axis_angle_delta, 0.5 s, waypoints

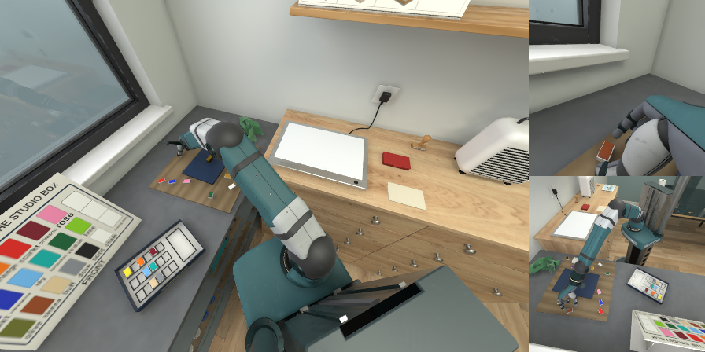R 763 312 49, 15 54 -83, 96 -26 0, 25, tips 15 19 125, 15 75 126, 6 43 75. Base. Camera 8 146 710, 54 -22 -81, -37 -93 0

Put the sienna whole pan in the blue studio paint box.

position: -0.1 -0.1 -0.1; rotation: 0.80 -0.20 -0.56 6.5; gripper: 2.5; thumb: 0.0 0.0 0.0; middle: 0.0 0.0 0.0
base: 0.0 0.0 0.0
